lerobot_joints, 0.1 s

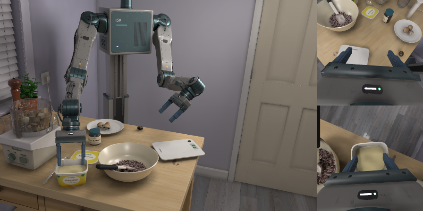R joints 48 22 39 14 -59 0, 810 -536 86, 47 -15 -87, -29 -96 0, 76. L joints 38 -13 65 38 -98 101, 679 -44 159, -6 -74 -67, -100 8 0, 110. Torso joints 937. Camera 1822 -745 691, -82 47 -34, 48 88 5
{"right_j1.pos": 47.8, "right_j2.pos": 22.0, "right_j3.pos": 39.0, "right_j4.pos": 14.5, "right_j5.pos": -59.2, "right_j6.pos": -0.2, "right_grip.pos": 69, "left_j1.pos": 38.4, "left_j2.pos": -12.8, "left_j3.pos": 64.8, "left_j4.pos": 38.1, "left_j5.pos": -98.3, "left_j6.pos": 100.6, "left_grip.pos": 100, "t1.pos": 937.5}

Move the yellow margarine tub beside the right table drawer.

{"right_j1.pos": 48.3, "right_j2.pos": 21.6, "right_j3.pos": 35.1, "right_j4.pos": 14.4, "right_j5.pos": -55.7, "right_j6.pos": -0.8, "right_grip.pos": 69, "left_j1.pos": 38.4, "left_j2.pos": -12.8, "left_j3.pos": 64.8, "left_j4.pos": 38.1, "left_j5.pos": -98.4, "left_j6.pos": 100.6, "left_grip.pos": 100, "t1.pos": 937.5}
